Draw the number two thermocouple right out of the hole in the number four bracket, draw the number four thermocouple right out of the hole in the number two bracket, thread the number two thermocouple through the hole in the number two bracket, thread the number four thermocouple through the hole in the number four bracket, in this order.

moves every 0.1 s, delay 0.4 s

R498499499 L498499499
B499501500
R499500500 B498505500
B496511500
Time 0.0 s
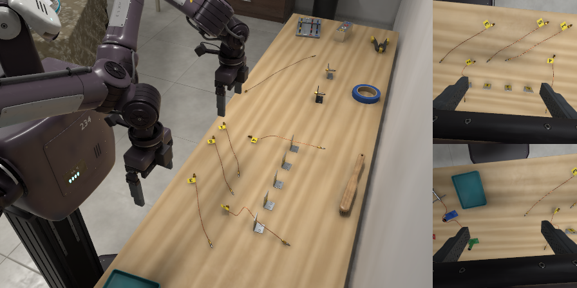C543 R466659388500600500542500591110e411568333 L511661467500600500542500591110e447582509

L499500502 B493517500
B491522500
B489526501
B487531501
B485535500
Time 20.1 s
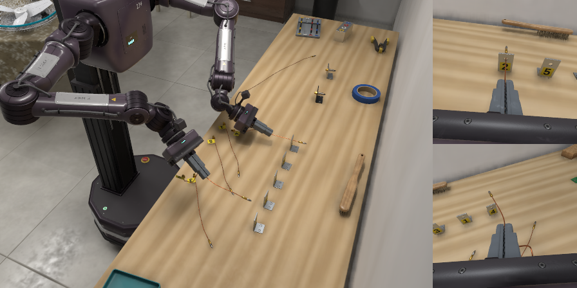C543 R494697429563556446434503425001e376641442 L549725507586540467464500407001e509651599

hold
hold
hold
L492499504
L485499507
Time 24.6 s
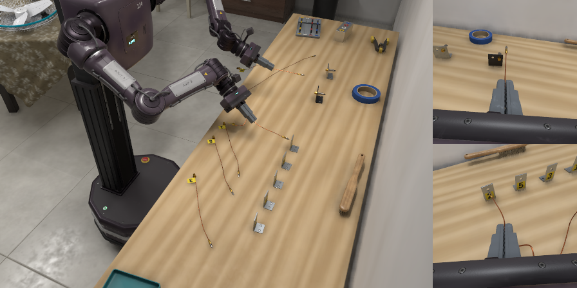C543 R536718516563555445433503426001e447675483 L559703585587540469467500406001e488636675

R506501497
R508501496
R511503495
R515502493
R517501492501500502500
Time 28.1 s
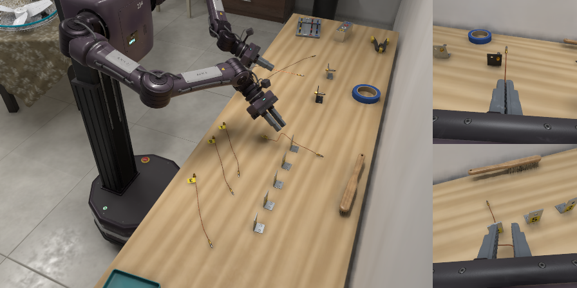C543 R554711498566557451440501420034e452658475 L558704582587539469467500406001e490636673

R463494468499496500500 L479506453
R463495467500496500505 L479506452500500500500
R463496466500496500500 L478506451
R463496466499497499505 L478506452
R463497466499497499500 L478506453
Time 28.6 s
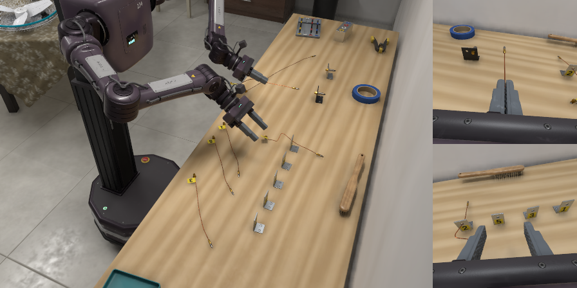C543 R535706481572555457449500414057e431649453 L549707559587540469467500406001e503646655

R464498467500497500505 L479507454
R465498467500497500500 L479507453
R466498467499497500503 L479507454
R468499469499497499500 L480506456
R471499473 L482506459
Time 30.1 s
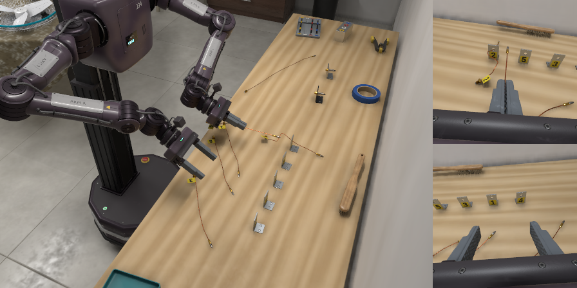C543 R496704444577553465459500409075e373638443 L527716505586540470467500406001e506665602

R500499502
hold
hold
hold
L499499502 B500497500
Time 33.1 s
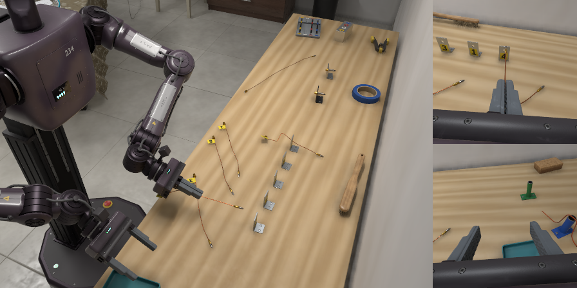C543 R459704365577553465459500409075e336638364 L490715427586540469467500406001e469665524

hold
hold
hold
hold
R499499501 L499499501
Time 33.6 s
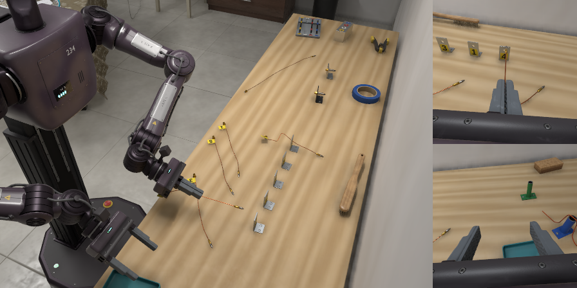C543 R459704365577553465459500409075e336638365 L490715427586540469467500406001e469665524

hold
L499501501
L500507502
L503514502
L508519500
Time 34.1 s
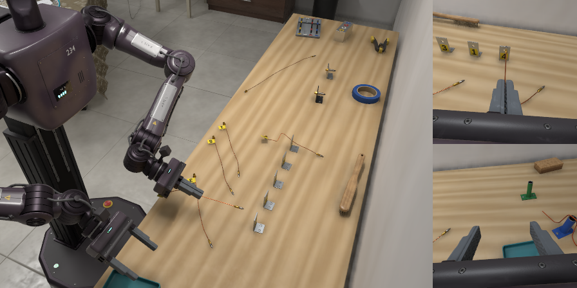C543 R459704365577553465459500409075e336638365 L490715427586540469467500406001e469665524

L512518498
L512511497
L510503498
L505500500
hold
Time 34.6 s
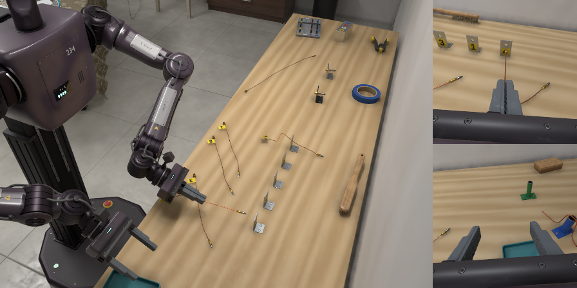C543 R459704365577553465459500409075e336638365 L494723426586540470467500406001e468668523

hold
L502499500
L505499499
L506499499
L507499499
L507499498
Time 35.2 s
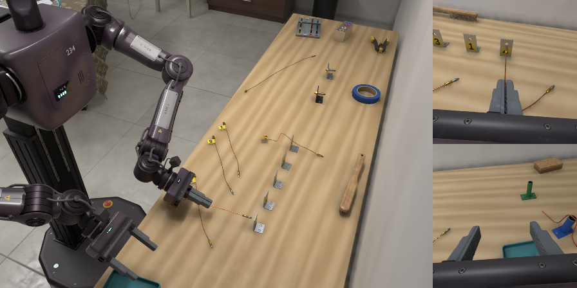C543 R459704365577553465459500409075e336638365 L497724425586540469467500406001e467669523

L508499498
L512499497
L517499495
L522500494
L526500493
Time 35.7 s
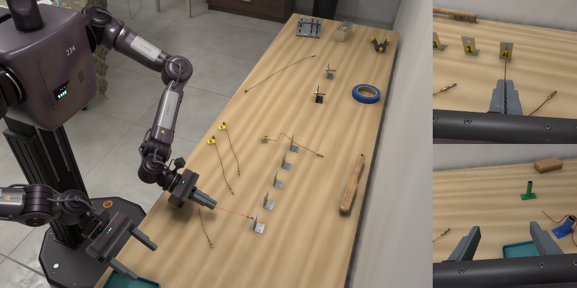C543 R459704365577553465459500409075e336638365 L501724424586540469467500406001e467670523

L529500491500500501500
L530500490
L528500491499501498500
L525500493498501496500
L518500495498500495500
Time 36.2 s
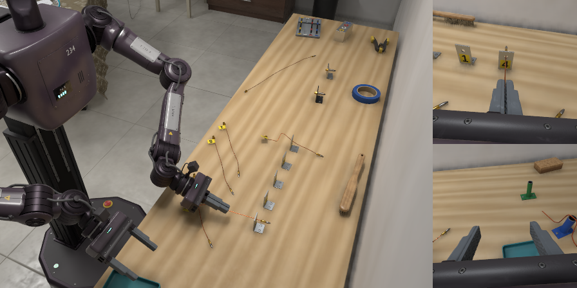C543 R459704365577553465459500409075e336638365 L513725420586540470467500406001e465672521

L510499497498500495500
L504498500499500496500
L501498501
hold
hold
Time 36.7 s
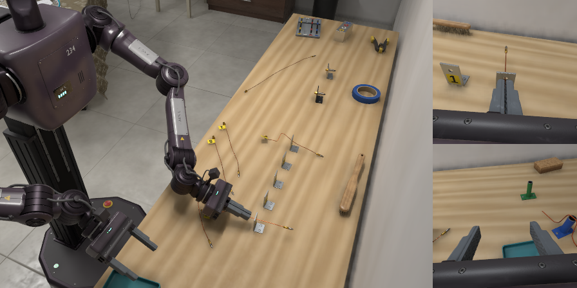C543 R459704365577553465459500409075e336638365 L526726415588535469467500406001e463672514

L499499502499500500517
hold
L499499502500500500500
hold
L500499501
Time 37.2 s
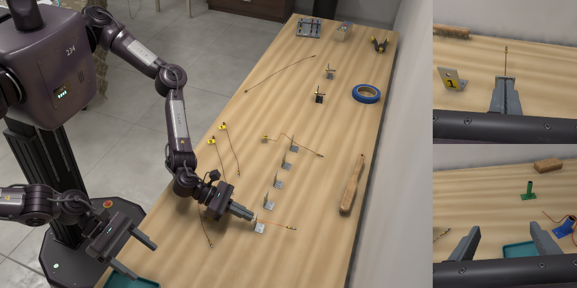C543 R459704365577553465459500409075e336638365 L527725414589533468467500406001e462672513

hold
L499498501
L497492502
L495485504
L490475506
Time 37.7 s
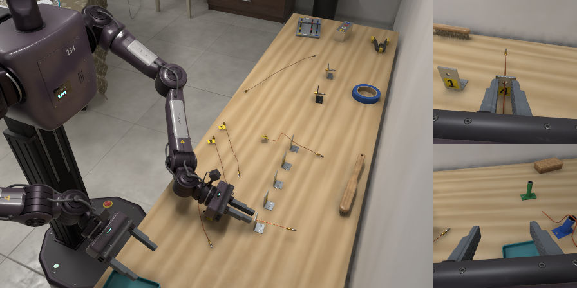C543 R459704365577553465459500409075e336638365 L527726414589533468467500406018e462672513

L484467507500500500529
L477464509e509492516
L471465511500500500540
L468472512500500500540
L468479512500500499540
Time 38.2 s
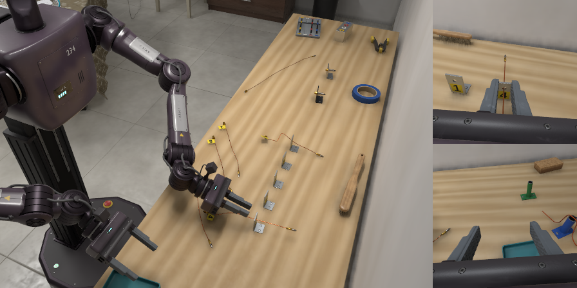C543 R459704365577553465459500409075e336638365 L523716416589533468466500406018e467668519

L474488510500500500540
L483494507500499500535
L492498505
hold
L499499501
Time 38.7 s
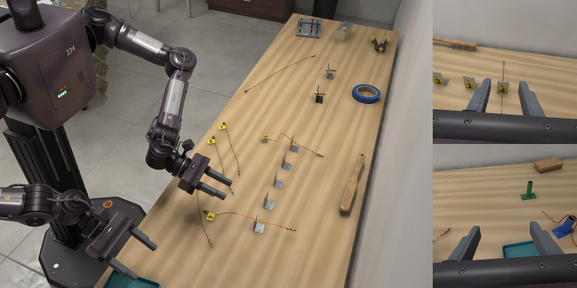C543 R459704365577553465459500409075e336638365 L507702422589533468466500406057e471663526

L499499501
hold
hold
hold
hold
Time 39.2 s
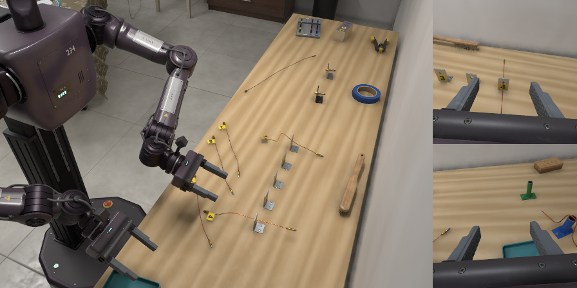C543 R459704365577553465459500409075e336638365 L505702423589533469467500406077e471662526

L500500502
hold
hold
hold
hold
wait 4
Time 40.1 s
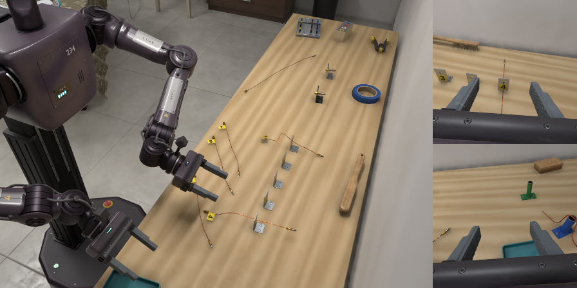C543 R459704365577553465459500409075e336638365 L505702423589533469467500406077e471662526

hold
hold
hold
hold
hold
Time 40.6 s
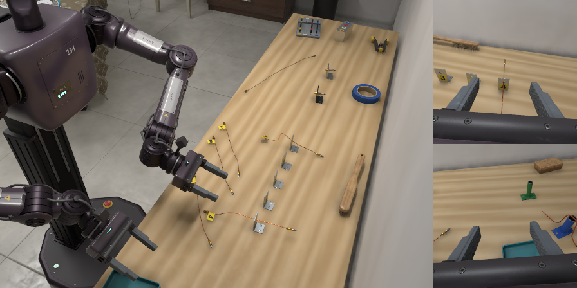C543 R459704365577553465459500409075e336638365 L505702423589533469467500406077e471662526

done
